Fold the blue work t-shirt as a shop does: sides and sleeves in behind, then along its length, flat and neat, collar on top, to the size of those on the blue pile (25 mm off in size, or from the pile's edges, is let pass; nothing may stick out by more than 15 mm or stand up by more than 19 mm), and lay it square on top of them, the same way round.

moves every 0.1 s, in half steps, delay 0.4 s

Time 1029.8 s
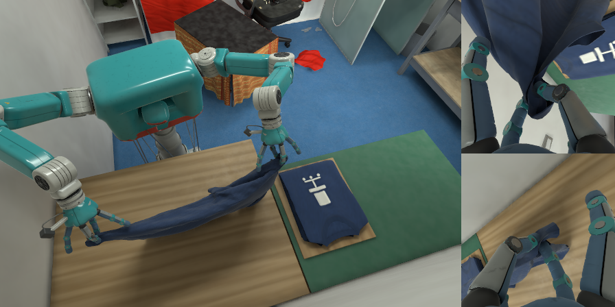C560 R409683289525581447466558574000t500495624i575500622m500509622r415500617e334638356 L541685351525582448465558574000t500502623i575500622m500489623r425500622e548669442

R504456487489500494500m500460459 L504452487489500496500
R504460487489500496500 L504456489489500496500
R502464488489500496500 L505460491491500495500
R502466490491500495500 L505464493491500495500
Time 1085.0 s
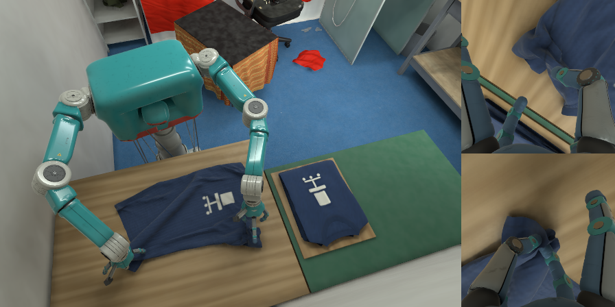C560 R399770286484598493448498585000t500497623i575500622m500510623r424500622e360686335 L524754322508596473400509501047t500530623i596500608m500470623r406500610e524697408

L505498519505532495500
L505498518505534495500
L503498518505534495500
L503498518505534495500
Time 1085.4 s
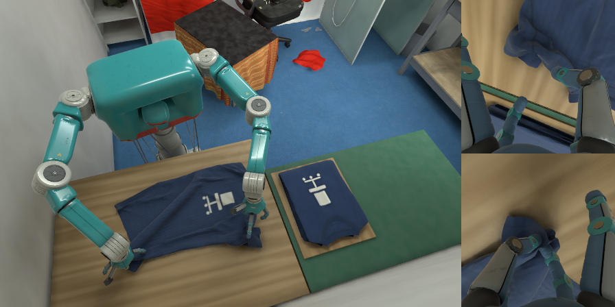C560 R399770286484598493448497585000t500497623i575500622m500510623r424500622e360686335 L525754326507597476405513527047t500530623i596500608m500470623r406500610e526696410

L505498518505532493500
L505500518507532493500
L505500518507534495500
L502502516505534495500
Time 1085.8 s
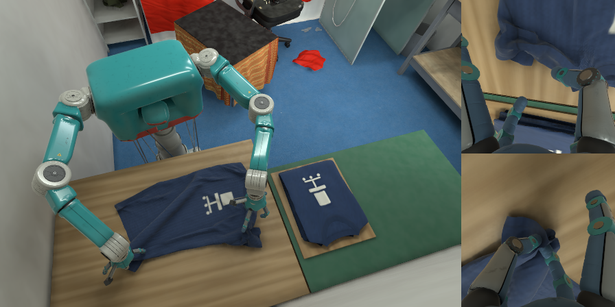C560 R399770286484599493448497585000t500497623i575500622m500510623r424500622e360686335 L526755329504598479415515551047t500530623i596500608m500470623r406500610e530696412

L502502516505532495500
L504502516505532493500
L504502516505530493500
L502504514505526495500
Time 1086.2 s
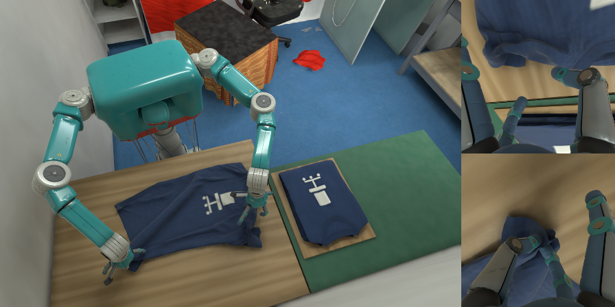C560 R399770286484599493448497585000t500497623i575500622m500510623r424500622e360686335 L527755333504598482432516572047t500530623i596500608m500470623r406500610e531696414

L502504512504522497500
L501504510504520497500
L501502508502516498500
L501500506502512498500
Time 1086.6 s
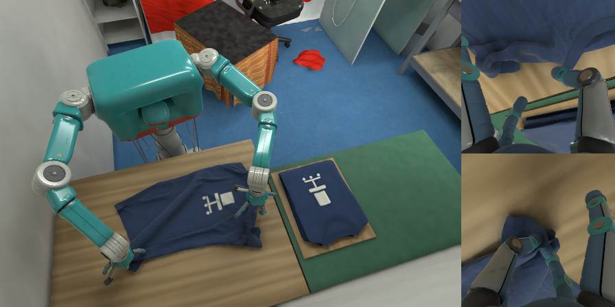C560 R399770286484598493448498585000t500497623i575500622m500510623r424500622e360686335 L528757336504599485453515587047t500530623i596500608m500470623r406500610e533696416

L501498504502508498500
hold
L500496502500502500500
hold
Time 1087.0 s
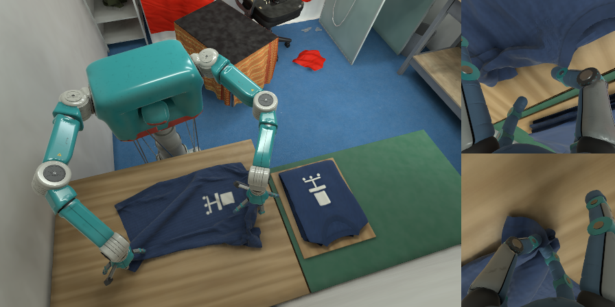C560 R399770286484598493448498585000t500497623i575500622m500510623r424500622e360686335 L528758338504599487464514592047t500530623i596500608m500470623r406500610e534696416

hold
hold
L498500500t500499500m500501500r498500498
L496504499502502500500t500491497i499500501m500513496r499500499
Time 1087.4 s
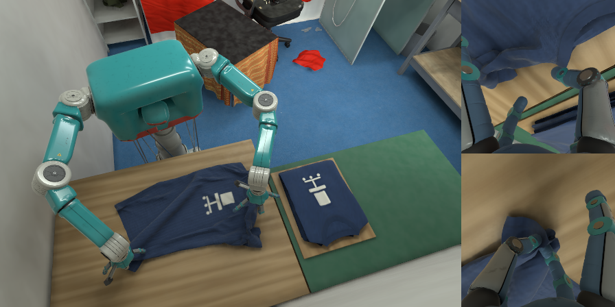C560 R399770286484598493448498585000t500497623i575500622m500510623r424500622e360686335 L528758338504599487467513594047t500530623i596500608m500470623r406500610e534696416

L495510495504504499500t500497500i499500500m500503500r498500498
L493514493504506501500t500492498m500511497r499500499
L493518491506506501500t500482492i498500502m500524488r501500501
L493522491506506501500t500497499i502500498m500504499r498500498
L493522491506508501500t500507503m500490504r497500497
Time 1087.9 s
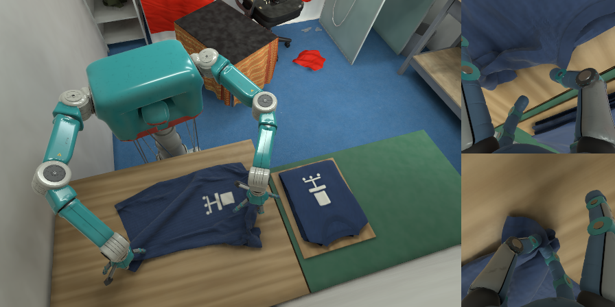C560 R399770286484598493448498585000t500497623i575500622m500510623r424500622e360686335 L528759338504599488468512594036t500526622i596500609m500476621r406500611e533696416

L495522493506508501500
L495524495506506501500i503500497
L495524497506506501500r498500498
L498524498
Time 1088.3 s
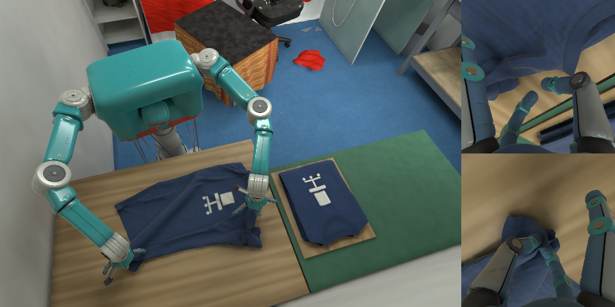C560 R399770286484598493448498585000t500497623i575500622m500510623r424500622e360686335 L526765335502600493474507596021t500519620i593500611m500485619r407500611e527700410

L498524498502504502500
L498524498502504502500r498500498
L498520498502502500500
L498512500502502500500r498500498
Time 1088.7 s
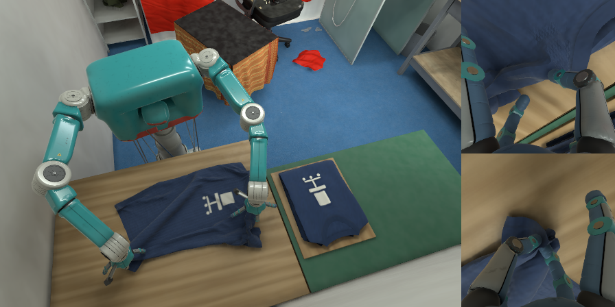C560 R399770286484598493448498585000t500497623i575500622m500510623r424500622e360686335 L526770334501600498478502597037t500526623i593500611m500475623r407500612e521703407

L500506502r498500498
Lr498500498
L498498500
hold
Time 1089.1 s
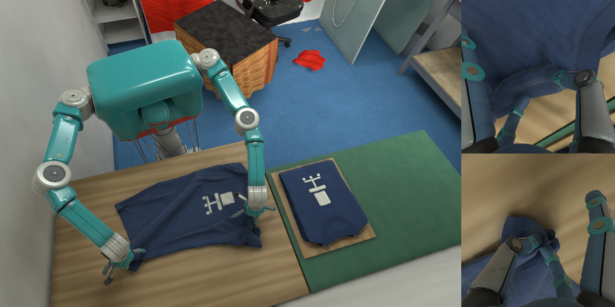C560 R399770286484598493448498585000t500497623i575500622m500510623r424500622e360686335 L525775334500600499480501598038t500526623i593500611m500474623r408500613e516706405

Lr496500497
hold
hold
L500500502r497500497
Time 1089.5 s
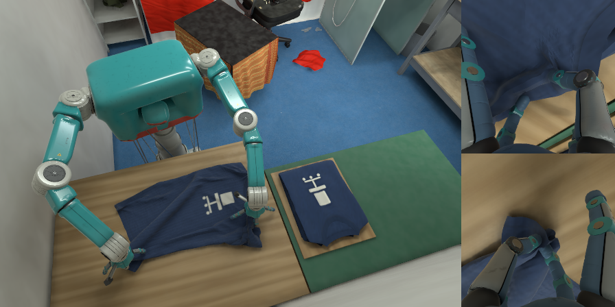C560 R399770286484598493448498585000t500497623i575500622m500510623r424500622e360686335 L525776334500600500480500598038t500526623i593500611m500474623r410500614e514707404

L500504502r497500497
L500506502r497500497
L500506502
L498506502500500498500
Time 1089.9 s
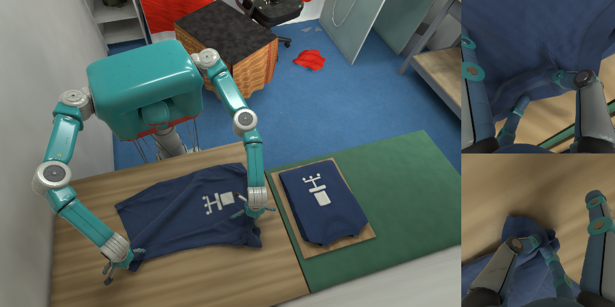C560 R399770286484598493448498585000t500497623i575500622m500510623r424500622e360686335 L525776334500600500480500598038t500526623i593500611m500474623r407500611e514707404

L499506504
L499506504
L500508502
Lt500501501
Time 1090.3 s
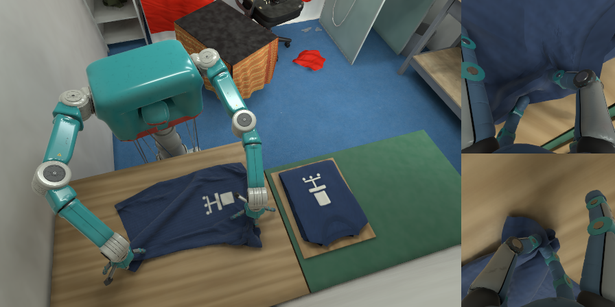C560 R399770286484598493448498585000t500497623i575500622m500510623r424500622e360686335 L525778334500600500480500598038t500526623i593500611m500474623r407500611e513708404

L500496502
hold
hold
hold
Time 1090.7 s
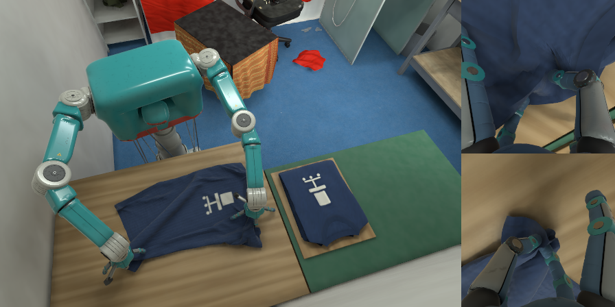C560 R399770286484599493448498585000t500497623i575500622m500510623r424500622e360686335 L525779334501600500480500598037t500525622i593500611m500474623r407500611e513708404

hold
hold
Lt500495500m500504500
L500500500500496502500
L500500500500494502500t500495500m500504500
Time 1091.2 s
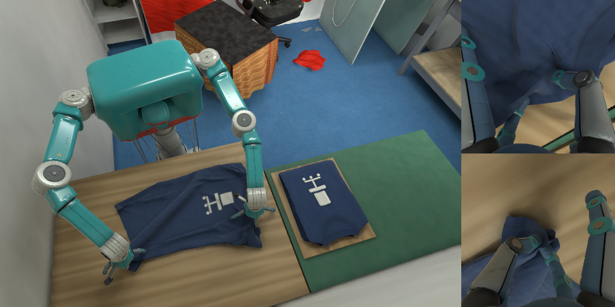C560 R399770286484598493448498585000t500497623i575500622m500510623r424500622e360686334 L525779334501600500480500598038t500525623i593500611m500474623r407500611e513708404

Lt500495500m500505500
Lt500495500
Lt500495500m500505500
Lt500495500m500505500
Lt500495500m500505500
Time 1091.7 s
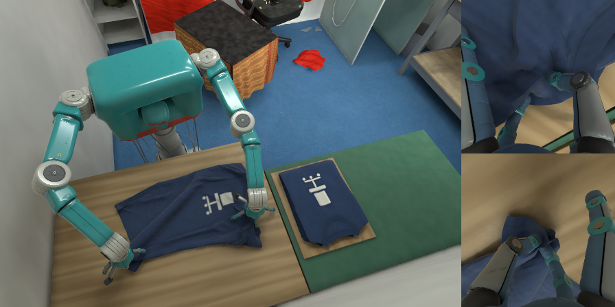C560 R399770286484599493448498585000t500497623i575500622m500510623r424500622e360686335 L525779334500600501478499597030t500521623i593500611m500477623r407500611e512708403

Lt500495500m500505500
Lt500495500m500506500
Lt500495500m500506500
L500502502t500495500m500506500
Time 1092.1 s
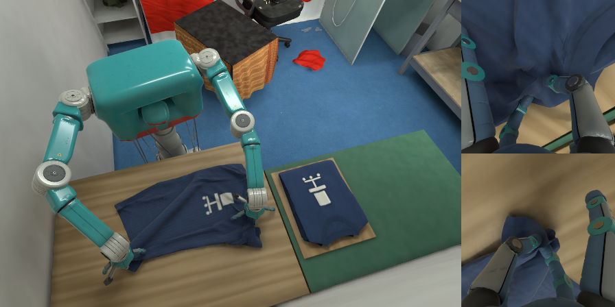C560 R399770286484599493448498585000t500497623i575500622m500510623r424500622e360686335 L525779334500600501477499597020t500516623i593500611m500482623r407500611e512708403

Lt500495500m500507499
L498500502t500499500m500508499
Lt500500499m500508498
Lt500488493i502500498m500517490r498500498
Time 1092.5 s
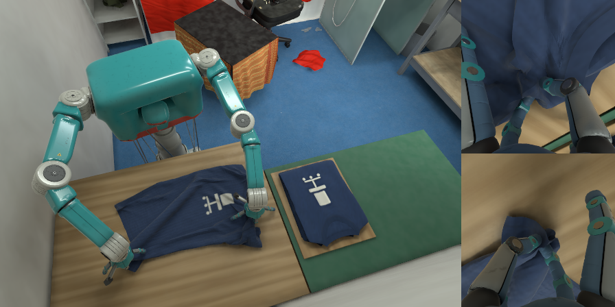C560 R399770286484599493448498585000t500497623i575500622m500510623r424500622e360686334 L525779334500600500477500597010t500510623i593500611m500487624r407500611e512708403

Lt500475484i500500499m500532474r501500500
Lt500467473i497500502m500540457r503500502
Lt500468472i496500503m500540456r504500503
L500500500i496500503r503500502
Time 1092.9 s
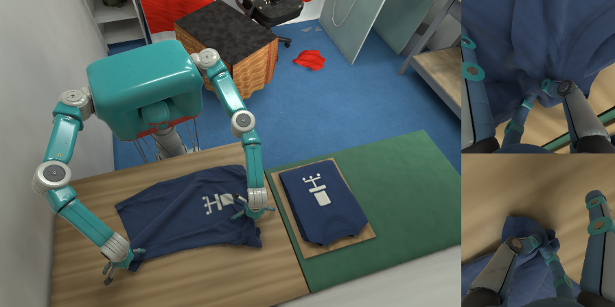C560 R399770286484598493448498585000t500497623i575500622m500510623r424500622e360686334 L525779334500600500477500597005t500509624i593500611m500490625r407500611e512708403

Lr502500501
Li499500500
Lr499500499
L498498502r498500499
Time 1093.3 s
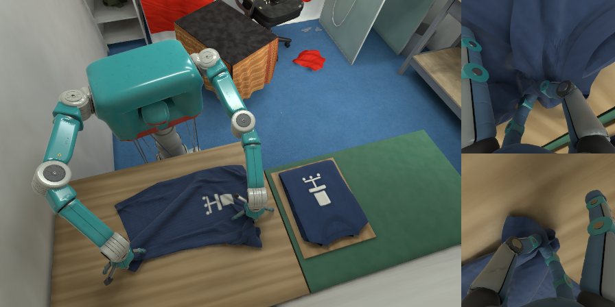C560 R399770286484598493448498585000t500497623i575500622m500510623r424500622e360686334 L525779334500600500477500597001t500506623i587500616m500492624r413500616e512708403

R500494502 L498494502498498500500i502500499
R498488502498502500500 L501490504
R498482502 L503480504498498498500
R496476501496502501500 L503470506496496499500
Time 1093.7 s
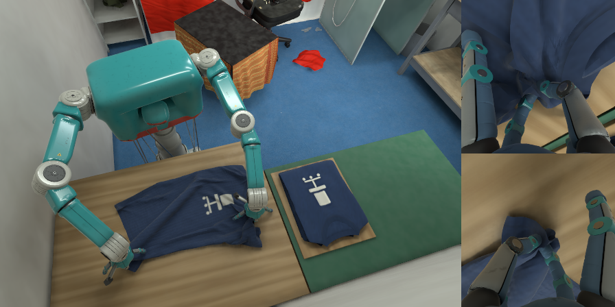C560 R399770286484598493448498585000t500497623i575500622m500510623r424500622e360686334 L525779334500600500477500597001t500506623i583500619m500492624r418500619e512708403

R496470501496504501500 L505460507496496499500
R496466503496504499500 L508456511494496499500
R498466502493504497500 L508454511494494499500
R496466503491504495500 L508452511494494499500
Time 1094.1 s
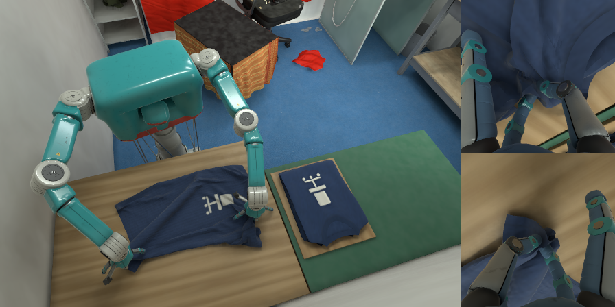C560 R399769286484598492449498586000t500497623i575500622m500510623r424500622e359684335 L526777334500600499476501597001t500506623i584500618m500492624r416500618e516707405

R496464501491504495500 L507452509492494499500
R496464501491506495500 L508454511491494497500
R498464502489506496500 L508454511491494497500
R496464503489504496500 L510454513490496498500
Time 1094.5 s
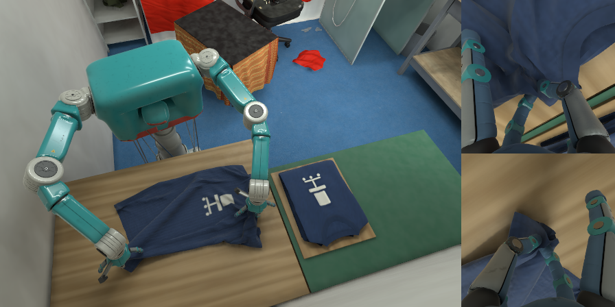C560 R398762286484598489451502587000t500497623i575500622m500510623r424500622e357679335 L527769336502600495472505596001t500506623i585500618m500492624r415500618e525702410

R494464501491504493500 L510454513490496498500
R496466501491504493500m500458457 L510454513491494497500
R496466501491506495500 L510456513491494497500
R496468503491506495500 L510460513491496497500
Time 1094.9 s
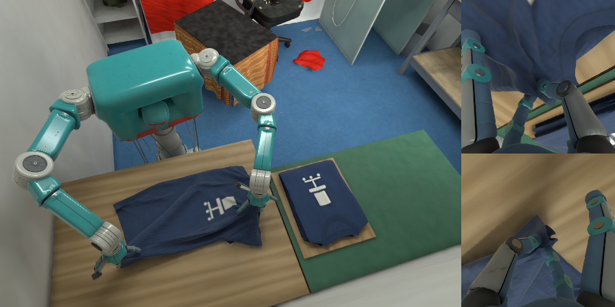C560 R398755285487598482455510589000t500497623i575500622m500510623r424500622e352673336 L529759337504599489468512594001t500506623i585500618m500492624r415500618e533696415

R498472502491504495500 L508466511493496497500
R498478500493502497500 L505472509496496499500
R496484501 L505480505496498499500
R498490502 L503488504
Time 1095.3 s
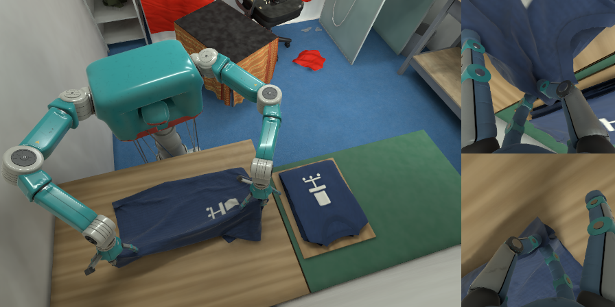C560 R397748285491597476459518589000t500497623i575500622m500510623r424500622e348668338 L532749340507598482465520592001t500506623i585500618m500492624r415500618e538691421

hold
hold
hold
hold
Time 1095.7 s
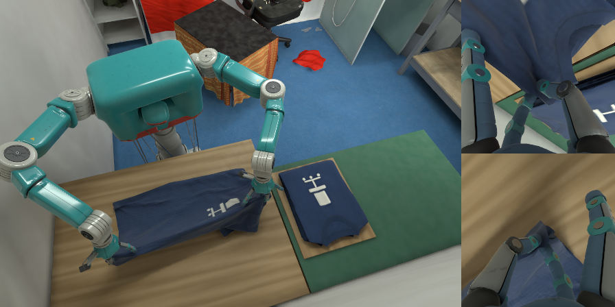C560 R397743285493596472461523589000t500497623i575500622m500510623r424500621e345665339 L533744341509597478463524590001t500506623i585500618m500492624r415500618e541688424

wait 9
L500496502
R498494502498500498500 L500492502
R498490502 L500488502498500498500
R498482500496502499500 L500482502496500499500
R500476500494502499500 L502478500494500499500
R500470500492500499500 L502470500493500497500
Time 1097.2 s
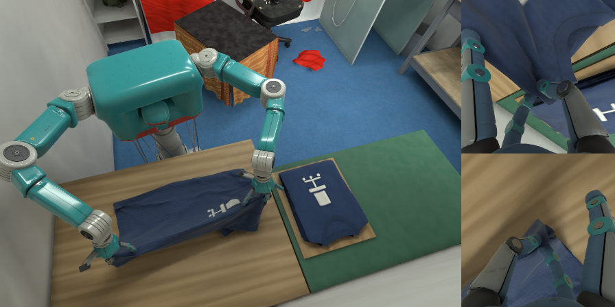C560 R397743285493596472461523589000t500497623i575500622m500510623r424500621e345665339 L533743341509597477463524590001t500506623i585500618m500492624r415500618e541688425

R498464500492500499500 L502462500491500495500
R498456500490500498500t500530471 L504454499489500496500
R500448500487500496500e488470514 L504448499489500496500
R500442500485500496500 L504442497487500496500
